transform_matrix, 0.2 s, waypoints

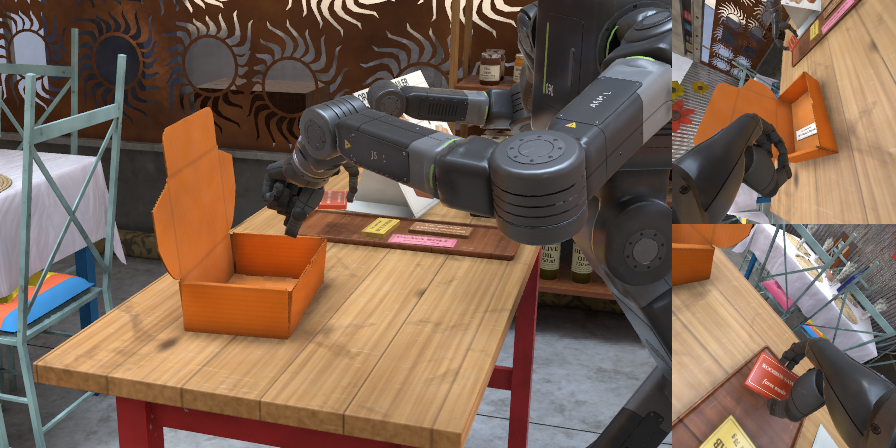R 363 -480 80, 1 0 -100, 99 -14 1, 53, tips 15 12 124, 24 79 125, 6 80 125, -10 42 56, -22 42 51. L 486 75 174, 35 -7 -94, -5 99 -9, 0, tips 16 -41 106, 20 -50 107, 6 -45 63, -10 -43 56, -22 -42 51. Base. Camera 550 1334 574, -10 -95 -29, -99 11 0
right matrix: 0.138 0.990 0.013 0.363 0.990 -0.138 -0.003 -0.480 -0.002 0.013 -1.000 0.080; gripper: 0.053; thumb: 0.015 0.012 0.124; index: 0.024 0.079 0.125; middle: 0.006 0.080 0.125; ring: -0.010 0.042 0.056; little: -0.022 0.042 0.051
left matrix: -0.937 -0.050 0.346 0.486 -0.078 0.995 -0.065 0.075 -0.341 -0.088 -0.936 0.174; gripper: 0.000; thumb: 0.016 -0.041 0.106; index: 0.020 -0.050 0.107; middle: 0.006 -0.045 0.063; ring: -0.010 -0.043 0.056; little: -0.022 -0.042 0.051
base: 0.000 0.000 0.000

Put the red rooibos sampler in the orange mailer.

right matrix: -0.124 0.992 0.015 0.381 0.992 0.124 0.001 -0.439 -0.001 0.015 -1.000 0.118; gripper: 0.039; thumb: 0.016 0.029 0.122; index: 0.023 0.071 0.124; middle: 0.006 0.071 0.124; little: -0.022 0.042 0.050
left matrix: -0.937 -0.050 0.346 0.486 -0.078 0.995 -0.067 0.075 -0.341 -0.090 -0.936 0.174; gripper: 0.001; thumb: 0.020 -0.058 0.094; index: 0.023 -0.035 0.095; middle: 0.006 -0.044 0.064; little: -0.021 -0.041 0.052
base: 0.000 0.000 0.001
